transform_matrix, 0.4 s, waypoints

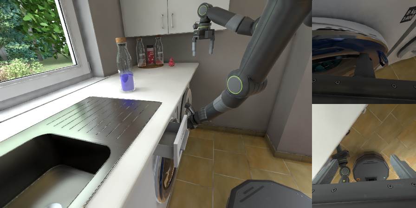R 597 45 988, 0 0 -100, 0 -100 0, 110. L 543 238 587, 75 25 -61, 34 -94 3, 0. Camera -103 666 1089, 84 -36 -41, -42 -90 -7
right matrix: 1.000 0.000 -0.001 0.597 0.000 -1.000 0.000 0.045 -0.001 0.000 -1.000 0.988; gripper: 0.110
left matrix: 0.571 0.338 0.748 0.543 0.229 -0.941 0.250 0.238 0.788 0.028 -0.615 0.587; gripper: 0.000

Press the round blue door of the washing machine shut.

right matrix: 1.000 0.000 -0.004 0.600 0.000 -1.000 -0.002 0.048 -0.004 0.002 -1.000 0.986
left matrix: 0.563 0.317 0.763 0.519 0.254 -0.945 0.205 0.233 0.786 0.079 -0.613 0.584
